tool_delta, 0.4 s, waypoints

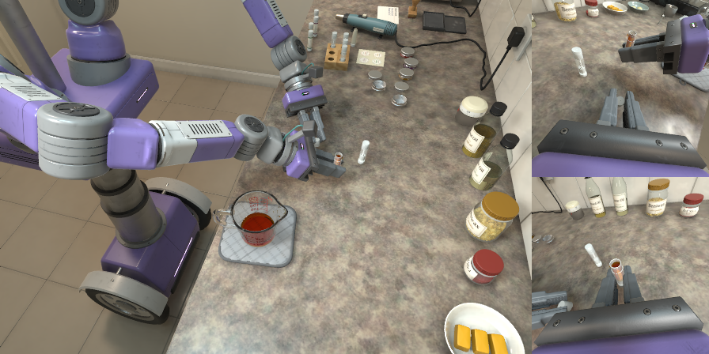R 141 605 519, 87 50 7, 8 0 -100, 15. L 107 619 624, 28 53 -80, -94 0 -33, 15. Camera 664, -2 77 63, 100 3 0

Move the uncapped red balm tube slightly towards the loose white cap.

R532539413487496508494 L500500500500500500495
